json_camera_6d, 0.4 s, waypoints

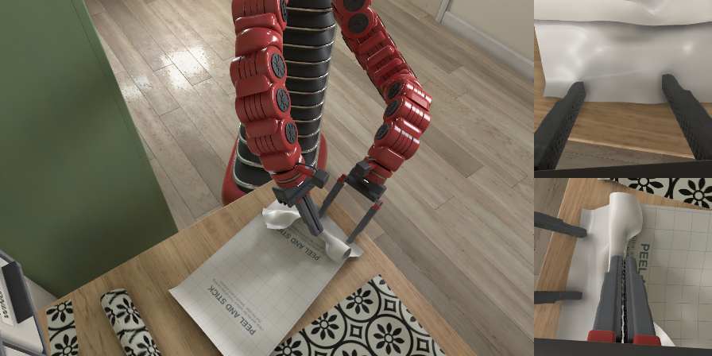R 102 105 791, 40 77 49, -72 60 -36, 2. L 159 110 874, -51 82 26, -71 -58 40, 80. Camera 1595, 0 -57 -82
{"right": {"position": [0.102, 0.105, 0.791], "rotation": [0.571, 0.212, -0.793, -0.717, 0.599, -0.356], "gripper": 0.002}, "left": {"position": [0.159, 0.110, 0.874], "rotation": [-0.476, -0.018, -0.879, -0.714, -0.576, 0.398], "gripper": 0.080}}

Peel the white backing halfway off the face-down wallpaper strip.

{"right": {"position": [0.102, 0.106, 0.791], "rotation": [0.571, 0.214, -0.793, -0.717, 0.600, -0.355], "gripper": 0.002}, "left": {"position": [0.159, 0.116, 0.882], "rotation": [-0.485, 0.001, -0.875, -0.716, -0.574, 0.396], "gripper": 0.080}}
